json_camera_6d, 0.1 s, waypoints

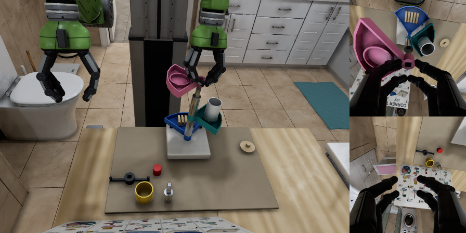R -223 -52 519, -4 92 39, 97 -6 24, 40, tips 18 -28 146, 18 28 147, -18 28 146, -18 -28 146. L 79 -100 664, -9 89 44, 98 -1 22, 22, tips 18 20 146, 18 -18 146, -18 -7 142, -18 7 142. Base. Camera 1497, 7 -73 -68
{"right": {"position": [-0.223, -0.052, 0.519], "rotation": [-0.247, -0.390, 0.887, 0.968, -0.060, 0.243], "gripper": 0.040, "thumb": [0.018, -0.028, 0.146], "index": [0.018, 0.028, 0.147], "middle": [-0.018, 0.028, 0.146], "ring": [-0.018, -0.028, 0.146]}, "left": {"position": [0.079, -0.100, 0.664], "rotation": [-0.202, -0.449, 0.870, 0.975, -0.012, 0.221], "gripper": 0.022, "thumb": [0.018, 0.020, 0.146], "index": [0.018, -0.018, 0.146], "middle": [-0.018, -0.007, 0.142], "ring": [-0.018, 0.007, 0.142]}, "base": [0.000, 0.000, 0.000]}

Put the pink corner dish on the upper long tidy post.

{"right": {"position": [-0.223, -0.051, 0.519], "rotation": [-0.253, -0.394, 0.884, 0.967, -0.065, 0.247], "gripper": 0.040, "thumb": [0.018, -0.029, 0.146], "index": [0.018, 0.027, 0.147], "middle": [-0.018, 0.027, 0.146], "ring": [-0.018, -0.027, 0.146]}, "left": {"position": [0.077, -0.092, 0.671], "rotation": [-0.202, -0.450, 0.870, 0.975, -0.011, 0.220], "gripper": 0.007, "thumb": [0.018, 0.010, 0.143], "index": [0.022, -0.003, 0.140], "middle": [-0.018, -0.007, 0.141], "ring": [-0.018, 0.006, 0.141]}, "base": [0.001, 0.000, -0.001]}
